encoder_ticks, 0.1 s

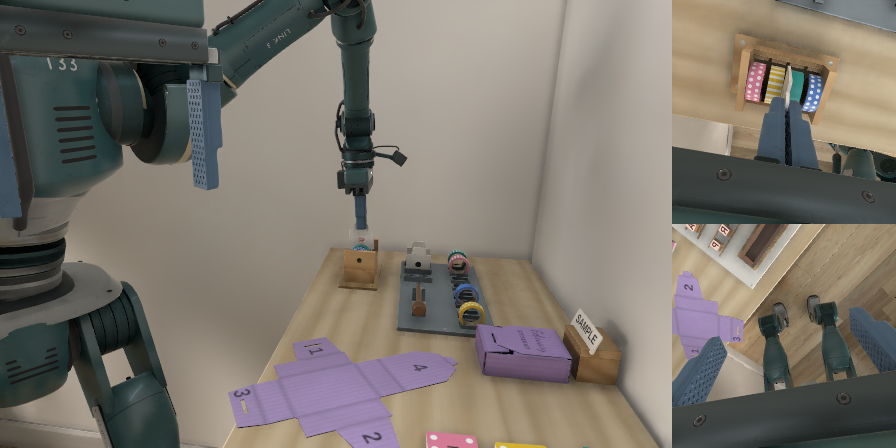R joints 114 12 -91 82 -67 98 -109, 444 -1 1131, 0 0 -100, 0 -100 0, 110. L joints 140 35 101 114 -116 -41 -98, 105 600 922, 6 4 -100, 59 -80 0, 2. Torso joints 392. Base. Camera 748 -107 1186, -69 67 -27, 70 72 2
3344,2189,1018,2983,1282,3158,811,110,3638,2448,3194,3342,729,1576,934,2,392,0,0,2048

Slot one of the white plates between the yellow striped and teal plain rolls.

3344,2189,1018,2983,1282,3158,810,110,3692,2475,3194,3362,769,1632,870,0,392,0,0,2048
